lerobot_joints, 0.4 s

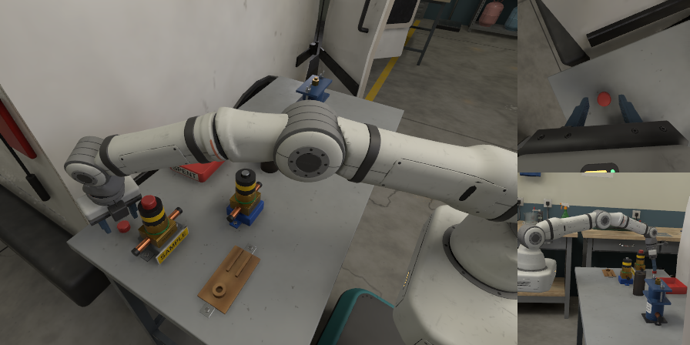R joints -30 73 36 -10 62 44, 764 361 835, 21 -5 -98, -19 -98 1, 54. Torso joints 487. Base. Camera 272 515 1387, 41 -61 -68, -81 -58 3
{"j1.pos": -29.6, "j2.pos": 73.0, "j3.pos": 35.9, "j4.pos": -9.7, "j5.pos": 62.2, "j6.pos": 44.4, "grip.pos": 50, "t1.pos": 487.2, "forward.pos": 0.0, "left.pos": 0.0, "turn_left.pos": 0.0}

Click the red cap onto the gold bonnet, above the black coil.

{"j1.pos": -29.4, "j2.pos": 75.1, "j3.pos": 34.7, "j4.pos": -9.8, "j5.pos": 61.4, "j6.pos": 44.4, "grip.pos": 40, "t1.pos": 487.2, "forward.pos": 0.1, "left.pos": 0.0, "turn_left.pos": 0.0}
